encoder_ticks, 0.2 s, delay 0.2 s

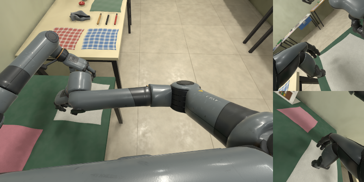R joints 53 5 -75 91 42 -56 15, 394 269 105, 0 2 -100, 20 98 2, 52, tips 17 13 124, 27 81 125, 6 81 125, -13 40 67. L joints 38 48 -32 80 96 -85 -77, 570 226 108, 0 -2 -100, 19 98 -2, 56, tips 17 -12 124, 27 -85 125, 6 -85 124, -13 -40 67. Torso joints 720. Base. Head -6 58. Camera 118 -7 660, 52 -5 -85, -10 -100 0
2647,2103,1197,3080,2524,1415,2220,52,17,13,124,27,81,125,6,81,125,-13,40,67,2484,2589,1679,2962,3138,1084,1172,56,17,-12,124,27,-85,125,6,-85,124,-13,-40,67,720,0,0,2048,1983,2711

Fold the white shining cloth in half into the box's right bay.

2610,2088,1159,3018,2494,1484,2198,52,17,13,123,27,81,125,6,81,125,-13,40,66,2471,2545,1661,2890,3117,1115,1113,42,18,-25,123,26,-77,125,6,-78,123,-13,-40,64,720,0,0,2048,1985,2711
